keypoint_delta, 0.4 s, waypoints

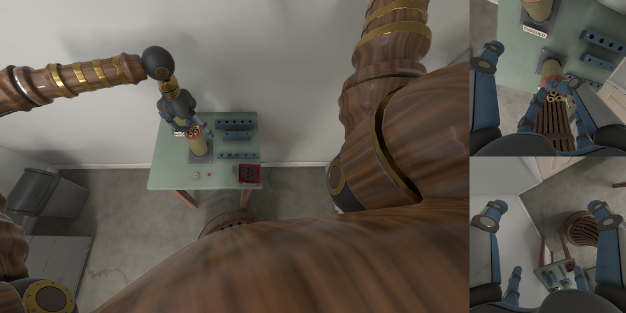R 668 402 284, 0 100 0, -93 0 -37, 195, tips 0 -110 179, 109 0 179, 0 109 179, -109 0 179. L -200 600 424, 1 100 1, 43 -2 90, 6, tips 0 14 178, 115 0 177, 1 -12 178, -115 0 177. Base. Camera 829, 0 91 43, 100 0 0

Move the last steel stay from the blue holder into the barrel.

R500500500 L500494501498501494503501504t500483489i500500500m499521486 B500500500
